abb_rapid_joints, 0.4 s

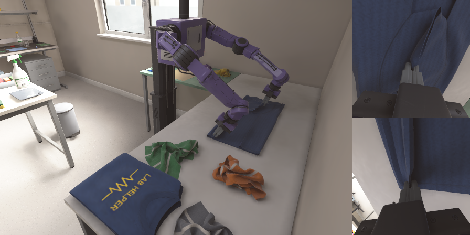R joints 85 40 51 72 -39 -86 -40, 446 -307 811, -46 3 -89, 89 -5 -46, 4. L joints 75 7 62 26 -36 -94 -48, 587 187 824, -27 1 -96, -96 5 27, 4. Torso joints 839. Base. Camera 722 -1154 1416, -46 73 -50, 85 53 0
T_ROB_R: MoveAbsJ [84.7,39.8,51.0,71.9,-38.9,-85.9,-39.7], vmax, fine, tool0;
T_ROB_R: g_MoveTo 3.6;
T_ROB_L: MoveAbsJ [74.8,6.7,61.6,26.2,-36.4,-94.2,-47.9], vmax, fine, tool0;
T_ROB_L: g_MoveTo 3.8;
Set_torso [838.7];
Set_base [0.0,0.0,0.0];

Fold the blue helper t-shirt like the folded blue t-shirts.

T_ROB_R: MoveAbsJ [84.4,39.3,51.1,71.2,-38.4,-86.3,-39.8], vmax, fine, tool0;
T_ROB_R: g_MoveTo 0.7;
T_ROB_L: MoveAbsJ [70.2,-0.4,64.4,10.9,-36.4,-97.8,-52.8], vmax, fine, tool0;
T_ROB_L: g_MoveTo 0.0;
Set_torso [837.8];
Set_base [-0.2,0.0,0.0];
